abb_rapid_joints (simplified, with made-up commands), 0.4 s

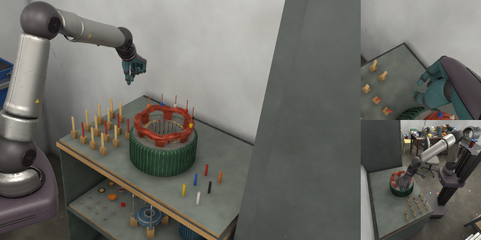R joints -36 26 -4 87 17 32 -22, 534 343 262, -1 0 -100, 73 68 -1, 5, tips 15 32 125, 16 60 125, 6 44 75, -10 41 66, -21 39 60. Torso joints 697. Base. Camera 18 -918 951, 43 72 -54, 88 -47 7
MoveAbsJ [-35.5,25.9,-4.5,87.2,16.5,31.9,-21.8], v10, fine, tool0;
g_MoveTo 4.7;
Set_thumb [15.0,32.4,124.7];
Set_index [15.5,60.4,125.4];
Set_middle [6.5,43.7,74.5];
Set_ring [-10.0,40.6,66.2];
Set_little [-21.0,39.3,59.7];
Set_torso [697.4];
Set_base [0.0,0.0,0.0];

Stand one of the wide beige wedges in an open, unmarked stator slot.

MoveAbsJ [-60.4,38.6,-24.4,80.6,7.8,27.7,13.8], v300, fine, tool0;
g_MoveTo 4.5;
Set_thumb [15.1,32.9,124.6];
Set_index [15.7,60.4,125.4];
Set_middle [6.4,43.8,74.0];
Set_ring [-10.0,39.6,66.2];
Set_little [-21.0,38.3,59.7];
Set_base [-0.1,0.0,0.0];
